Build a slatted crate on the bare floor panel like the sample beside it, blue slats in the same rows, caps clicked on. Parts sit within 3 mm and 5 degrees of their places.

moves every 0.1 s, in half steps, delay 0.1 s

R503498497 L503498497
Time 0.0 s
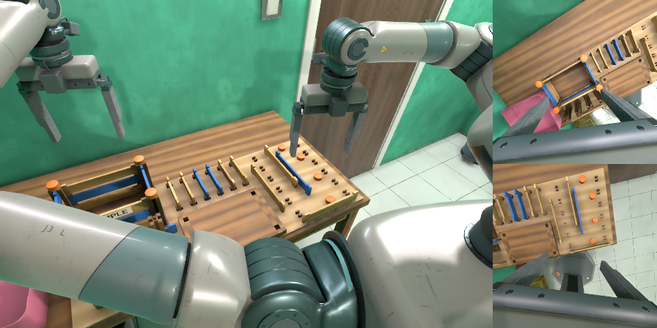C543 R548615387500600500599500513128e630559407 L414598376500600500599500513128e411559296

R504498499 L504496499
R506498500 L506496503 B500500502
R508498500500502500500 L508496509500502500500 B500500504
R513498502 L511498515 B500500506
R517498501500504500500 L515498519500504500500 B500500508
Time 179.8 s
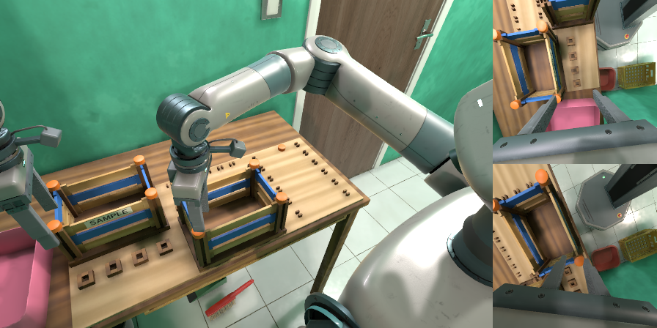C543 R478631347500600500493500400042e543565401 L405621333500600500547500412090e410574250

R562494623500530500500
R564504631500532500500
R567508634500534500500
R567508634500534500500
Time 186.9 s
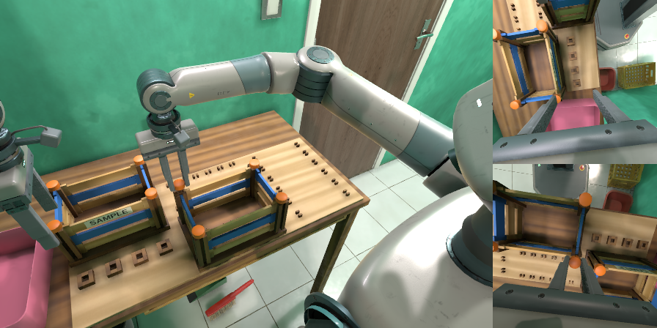C543 R459636375500600500412500453027e540570400 L405622333500600500547500412090e410573250

hold
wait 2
R503500500
R504504502
R504508502
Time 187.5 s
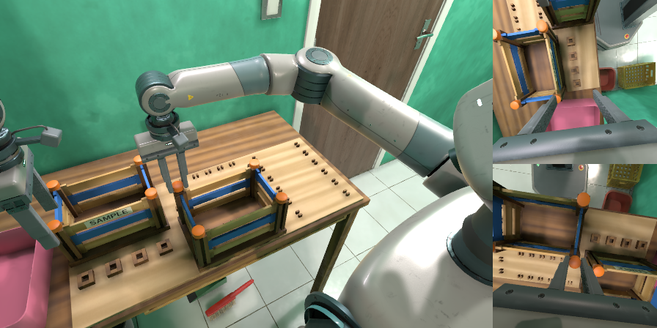C543 R458637374500600500412500453027e540571400 L405621333500600500547500412090e410573250

R506514500
R504518499
R504522499
R503522500
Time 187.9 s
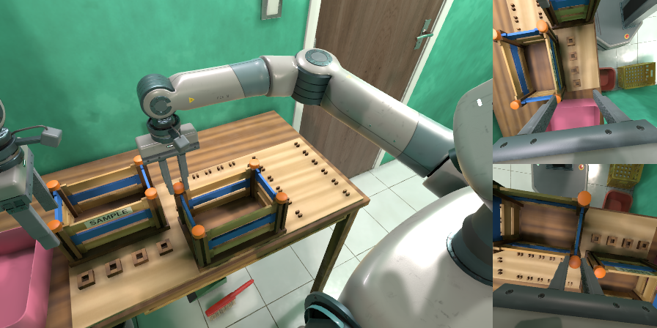C543 R459639374500600500412500452027e540572400 L405621333500600500547500412090e410573250

R503520500
R501522499
R501526499
R501526499
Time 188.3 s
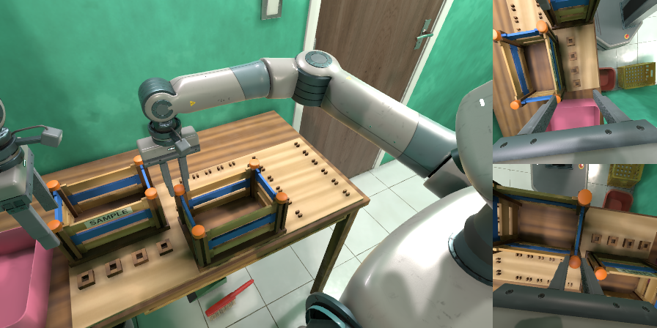C543 R459640374500600500412500453027e540573401 L405621333500600500547500412090e410573250

hold
hold
R503512500500500500515
R503500500
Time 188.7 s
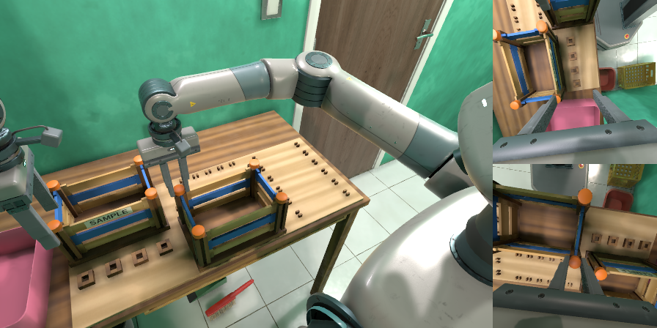C543 R459640374500600500412500453028e540573400 L405621333500600500547500412090e410573250

R501490499
R504482499
R507462499
R514444503
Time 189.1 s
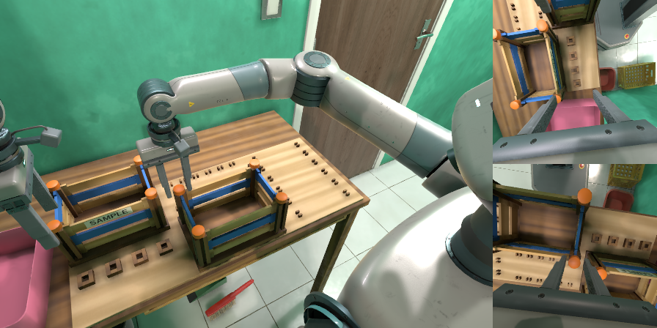C543 R458640374500600500412500452043e540573400 L405622333500600500547500412090e410573250

R529430514500500500500
R550426527
R576434544
R600446560500500500540
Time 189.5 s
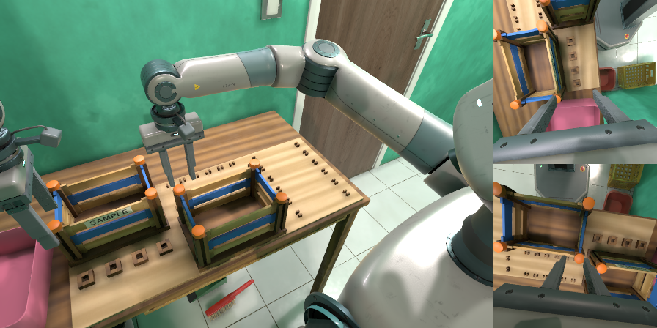C543 R463630377500600500412500453043e543567402 L405621333500600500547500412090e410573250

R618460568500500500540
R625466573499500499530
R627468573
R629470574
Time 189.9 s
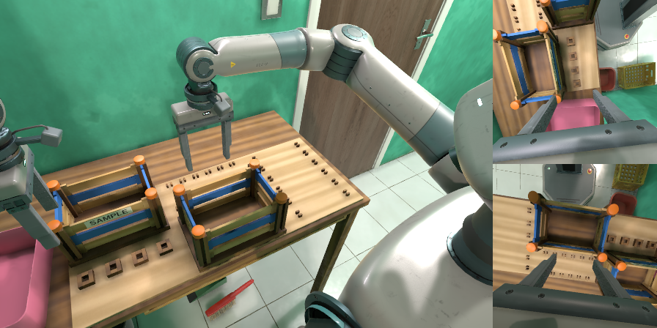C543 R480624387499600500412500453090e559563413 L405621333500600500547500412090e410573250

R629472574
R632472574
R630472576
R630472576
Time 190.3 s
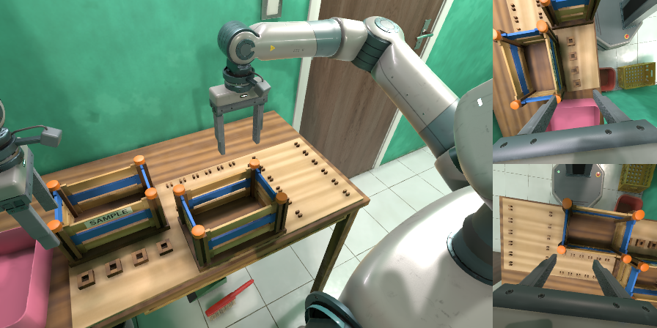C543 R500619398500600500412500452090e578561423 L405621333500600500547500412090e410573250

R629472574
R625474570
R608478561e610500518
R590484550
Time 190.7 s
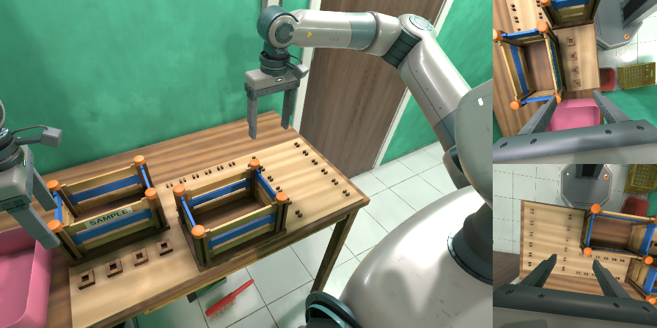C543 R519615409500600500412500453090e599561428 L405621333500600500547500412090e410573250

R561490533
R537494520
hold
hold
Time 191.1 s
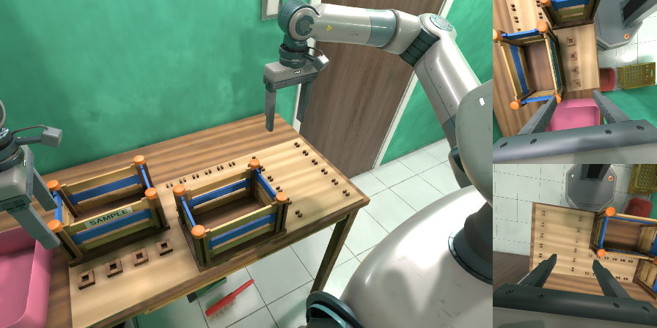C543 R529614414500600500412500453090e611561429 L405621333500600500547500412090e410573250

hold
hold
hold
hold
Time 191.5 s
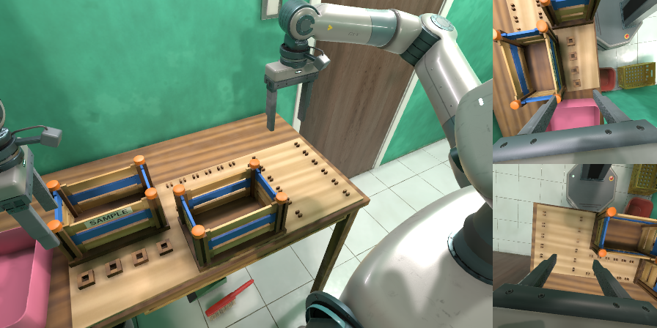C543 R529614415500600500412500453090e611561429 L405621333500600500547500412090e410573250

hold
hold
hold
hold
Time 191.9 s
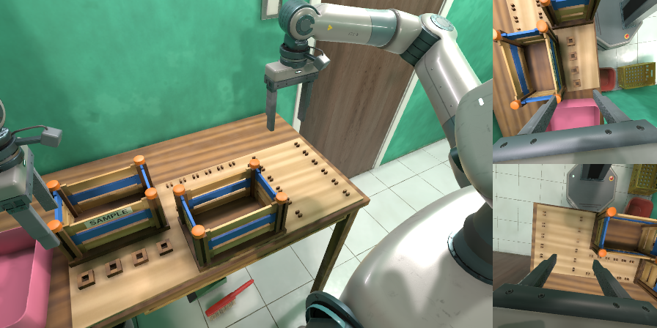C543 R529614415501600500412500453090e611561429 L405621333500600500547500412090e410573250

done
